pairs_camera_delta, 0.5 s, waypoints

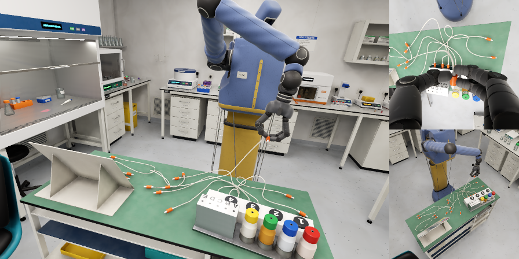R 333 39 940, -21 90 38, 91 32 -26, 4, tips 0 -16 159, 15 8 161, -15 15 161. Base. Camera 718, 6 -92 -38

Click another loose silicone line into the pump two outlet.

position x=+28 y=+132 z=+35 rotation rx=-0.8 ry=+0.1 rz=+3.4 grip=-4 thumb thumb_x=+0 thumb_y=+17 thumb_z=-11 index index_x=+0 index_y=-15 index_z=-9 middle middle_x=+0 middle_y=-15 middle_z=-8 | base forward=+0 left=+0 turn_left=+0.0
